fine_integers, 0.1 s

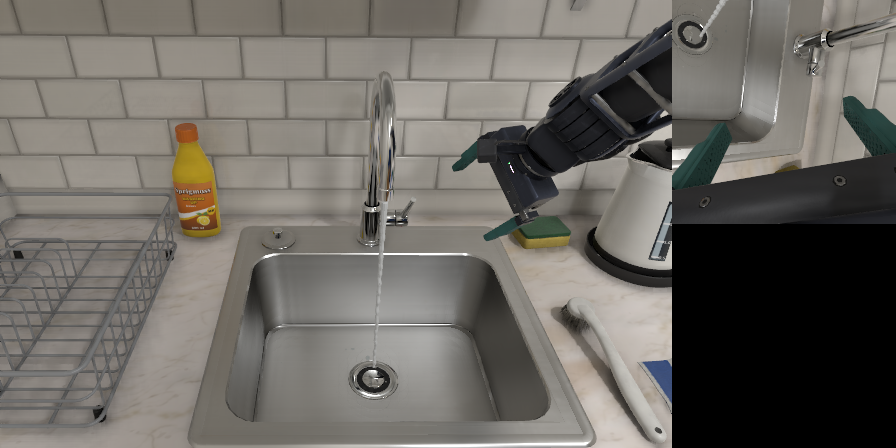R 750 223 187, 50 36 -79, 72 34 61, 110. Camera 57 452 584, 84 -1 -54, -1 -100 1
74969,22342,18692,14308,23504,8774,11000

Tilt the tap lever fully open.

72143,20038,19685,14378,23627,8538,11000
